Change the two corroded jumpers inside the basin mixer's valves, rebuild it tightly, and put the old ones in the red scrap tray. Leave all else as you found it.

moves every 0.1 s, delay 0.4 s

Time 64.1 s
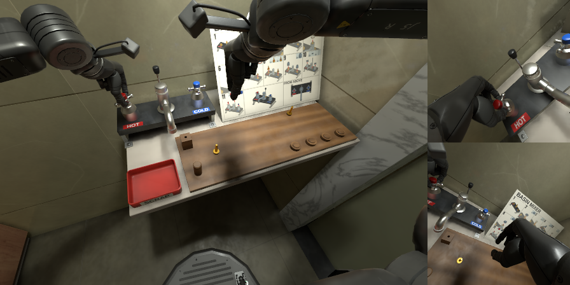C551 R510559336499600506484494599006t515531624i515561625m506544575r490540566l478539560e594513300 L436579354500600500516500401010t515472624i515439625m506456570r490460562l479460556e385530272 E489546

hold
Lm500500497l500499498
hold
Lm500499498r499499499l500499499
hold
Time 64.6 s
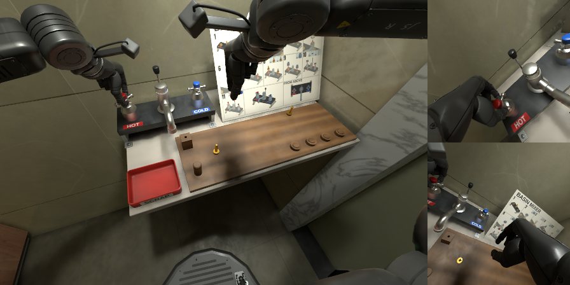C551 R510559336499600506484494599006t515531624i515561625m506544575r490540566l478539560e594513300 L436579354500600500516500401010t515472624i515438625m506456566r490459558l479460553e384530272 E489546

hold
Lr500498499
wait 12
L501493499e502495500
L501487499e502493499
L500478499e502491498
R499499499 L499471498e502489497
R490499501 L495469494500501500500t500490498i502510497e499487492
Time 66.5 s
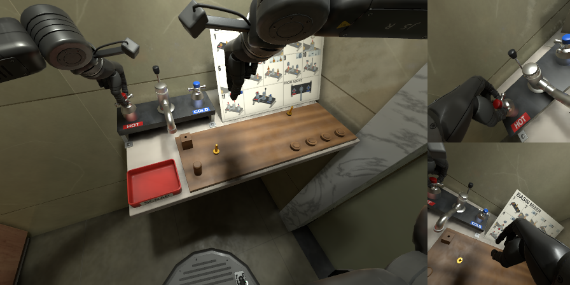C551 R510559336499600506484494599006t515531624i515561625m506544575r490540566l478539560e594513300 L436579354500600500516500401011t515472624i515438625m506455563r490457556l478458551e385529272 E489546

R478501504 L487473489500502500500t500488497i502512496e493492487
R463502508 L473484481500504500500t500486496i502514495e480502475
R452501511 L463493473500507500500t501484495i502516494e472510466
R447501512 L457498469500508500500t502482494i503518493e470514460
R446502512 L456498467500508499500t502481494i503519493e472517457
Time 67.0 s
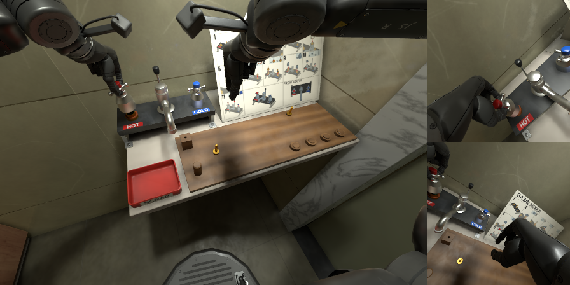C551 R507559337499600506484494599006t515531624i515561625m506544575r490540566l478539560e589512302 L434567353500600500515500401010t515472624i516438625m506455563r490457556l478458551e383524269 E489546

R448502512501500500500 L457498467500507500500t502482494e476516456
R449502512 L459499467499507500500
R450502512 L461497469499508500500
R449505512 L463498471500507500500
R450508512 L472498478500505500500
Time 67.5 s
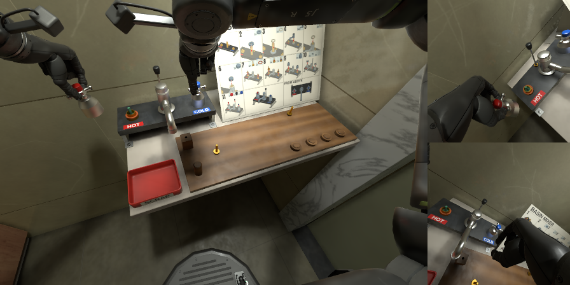C551 R481560343499600505484495599006t515531624i515561625m506544575r490540566l478539560e563510310 L414565339500600501503501400009t515471624i515439625m506455563r490457556l478458551e369532247 E489546

R451512512e448520500 L482498485499504501500
R454517511e451532502 L492498493
R460519509e456541503 L499498498500500500500
R470517507e466535500
R481512504e476521497
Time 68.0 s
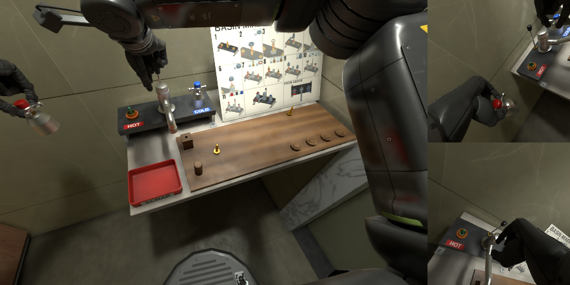C551 R454564351500600505484495599006t515531624i515561625m506544575r490540566l478539560e535516312 L395565325501600500491500400009t515471624i515439625m506455563r490457556l478458551e364540231 E489546

R492504501
R499500499
hold
hold
hold
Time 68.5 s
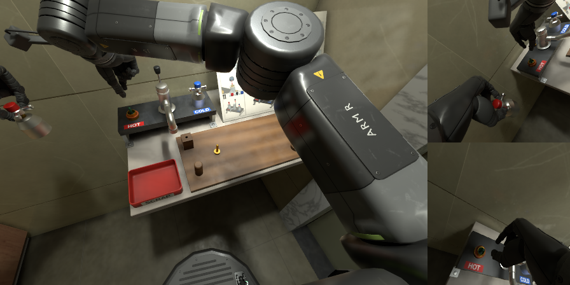C551 R436572354499600505484495599006t515531624i515561625m506544575r490540566l478539560e520530311 L393565324500600500490500400009t515471624i515439625m506455563r490457556l478458551e364540230 E489546

hold
R501499499
hold
hold
R502506499
R501513499
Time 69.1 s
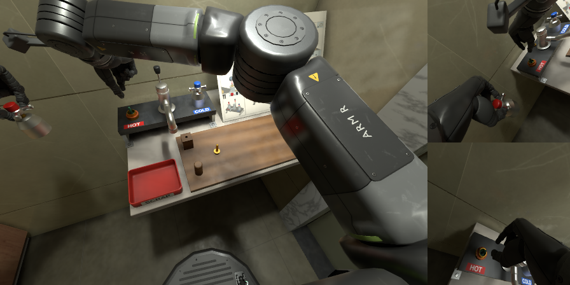C551 R436572355499600506484494599006t515531624i515561625m506544575r490540566l478539560e520530312 L393565324500600500490500400009t515471624i515439625m506455563r490457556l478458551e364540230 E489546

R501520499
R501524499e499517504
R502523499e500524506
R502520499
R502515499
R501509499
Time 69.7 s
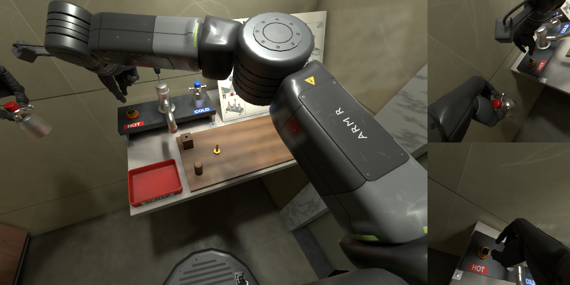C551 R436579354499600506484494599006t515531624i515561625m506544575r490540566l478539560e520534313 L393565324500600500490500400009t515471624i515439625m506455563r490457556l478458551e364540230 E489546

R501505499
hold
hold
hold
hold
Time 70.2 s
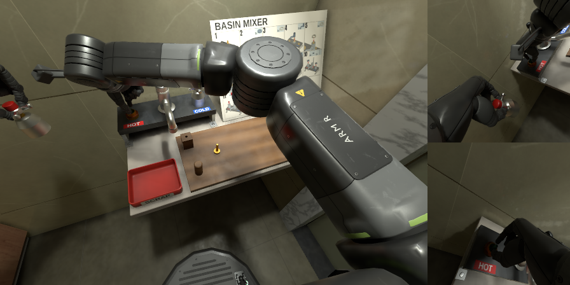C551 R436588354499600506484494599006t515531624i515561625m506544575r490540566l478539560e520540314 L393564323500600500490500400009t515471624i515439625m506455563r490457556l478458551e364540230 E489546

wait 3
R502498499
hold
R502498499
hold
hold
Rt500505500i501496500
R502499500
Ri501495500
Rt500504500i500495500
Rt500504500i500496500
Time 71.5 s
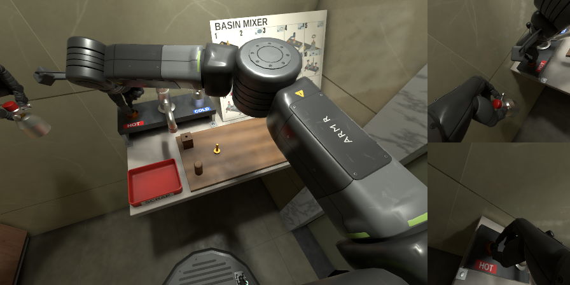C551 R436588354499600506484494599005t515532624i516561625m506544575r490540566l478539560e520540314 L393564324500600500490500400009t515471624i515439625m506455563r490457556l478458551e364540230 E489546

Rt500501500i500499500
Rt500505498i501494498m500500499l500500499
Rt501511496i502488495m500500497r500500497l501500497
Rt502515494i503484493
Rm500500497r500500497l501501497
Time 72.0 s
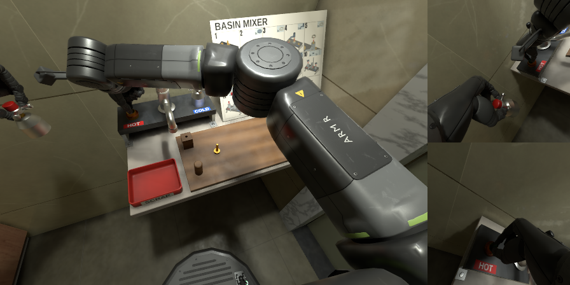C551 R436588355499600506484494599000t515538624i516555625m506543573r490540565l478539559e520540314 L393564324500600500490500400009t515471624i515439625m506455563r490457556l478458551e364540230 E489546

R501499498t502515494m500500497r500500497l501501497
Rt502515495m500500497
Ri502485494m500500497r500500497l500500498
Rt502514495m500500497r500501497l500500498
hold
Rm500500497r500501498l500501498
hold
Rm500500497r500501498
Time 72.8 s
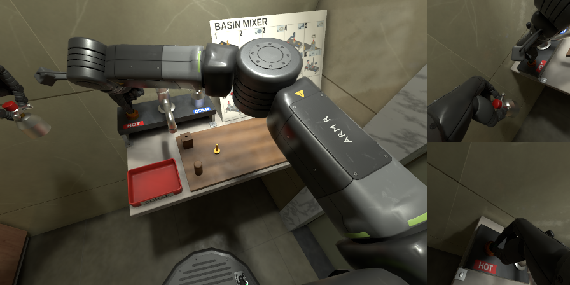C551 R436588354499600506484494599000t515539624i517555625m506544568r490540560l479540554e520540314 L393564323500600500490500400009t515471624i515439625m506455563r490457556l478458551e364540230 E489546

hold
Rm500501498r499501499l500501499
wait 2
R501498499r500501499
R501497499
R501496499
R501496499
R501495499 L502498499
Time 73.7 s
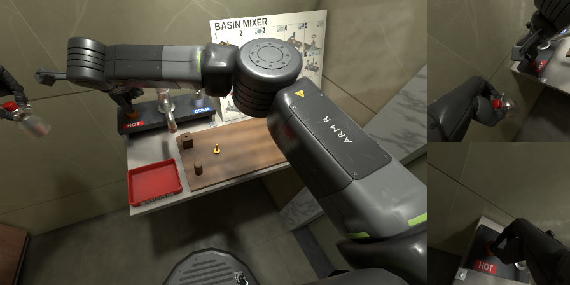C551 R436588354499600506484494599000t515539624i517555625m506545563r490542556l478542551e520540314 L393564323500600500490500400009t515471624i515439625m506455563r490457556l478458551e364540230 E489546

R501494499
R502493499
R502492499
R502492499
R502492499
R502492499
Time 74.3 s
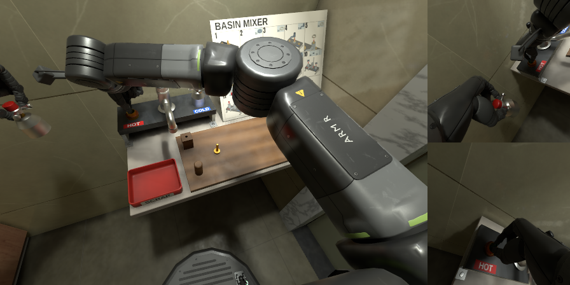C551 R436587354499600505484494599000t516538624i517555625m506545563r490543556l478542551e520539314 L394564323500600500490500400009t515471624i515439625m506455563r490457556l478458551e364540230 E489546

R501492499
R501489499
R501489498
R502491498
R502488498
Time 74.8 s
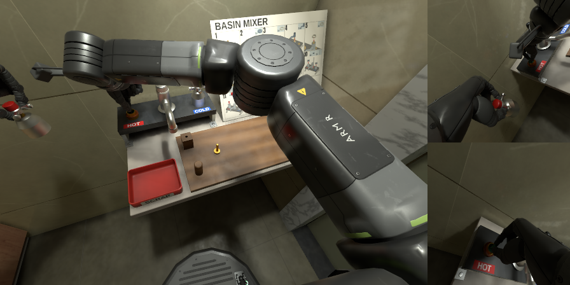C551 R436586354499600506484494599000t516538624i517555625m506545563r490543556l478542551e521538314 L394564323500600500490500400009t515471624i515439625m506455563r490457556l478458551e364540230 E489546

R502481498
R504479493
R506482485
R510490475
R514502464
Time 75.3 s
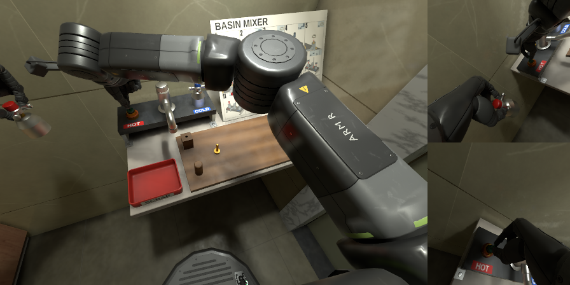C551 R436582354499600506484494599000t516538624i517555625m506545563r490543556l478542551e521536314 L394564323500600500490500400009t515471624i515439625m506455563r490457556l478458551e364540230 E489546

R517510456t503514495r500501500
R518513454
R517513453
R517514453e502505502
R517514453
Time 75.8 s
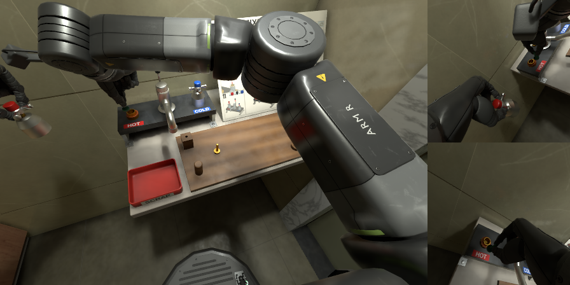C551 R441576342499600506484494599000t516538624i517555625m506545563r490543556l478542551e527531315 L394564324500600500490500400009t515471624i515439625m506455563r490457556l478458551e364540230 E489546

R517514453
R517513455
R516512457
R513510465
R509507475
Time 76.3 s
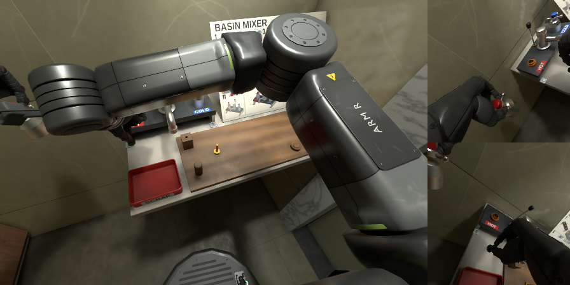C551 R449584318498600506484493599000t516538624i517554625m506545563r490543556l478542551e529533317 L393565324500600500490500400009t515471624i515439625m506455563r490457556l478458551e364540230 E489546

R506504485e493496496
R503501493
hold
hold
hold
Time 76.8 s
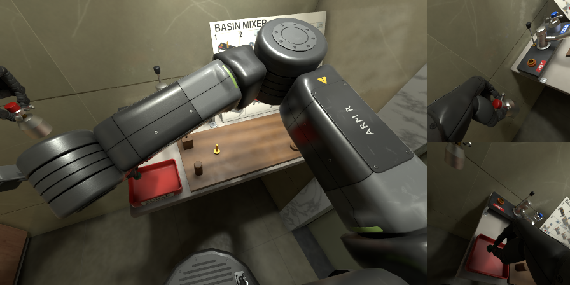C551 R455590300499600506484494599000t516538624i517554625m506545563r490543556l478542551e525533315 L393565324500600500490500400009t515471624i515439625m506455563r490457556l478458551e364540231 E489546

R501506499
R502514499 L501498499
R502518499
R501518499
R501516499e495515501
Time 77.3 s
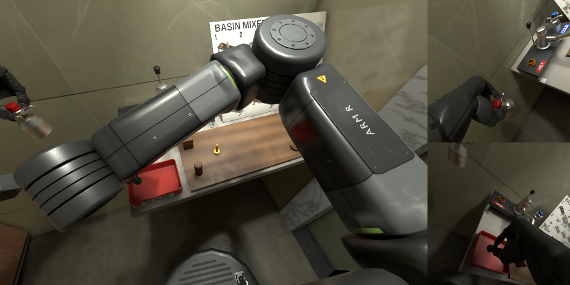C551 R455591299499600506484494599000t516538624i517554625m506545563r490543556l478542551e525533315 L393565324500600500490500400009t515471624i515439625m506455563r490457556l478458551e364540231 E489546

R501513499e495517501
R501510500e498516502
R501506500e498513501
R502503499
R502504499t502511497i501489496
